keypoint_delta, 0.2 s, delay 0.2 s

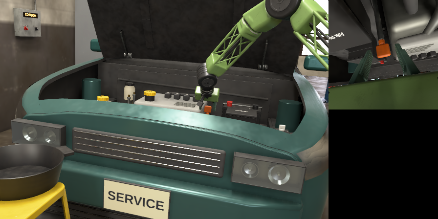R 246 362 1528, 17 78 61, -96 0 27, 59. Base. Camera 1193, 2 24 97, 100 -6 0

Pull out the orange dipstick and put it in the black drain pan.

R504510509490501503506501498
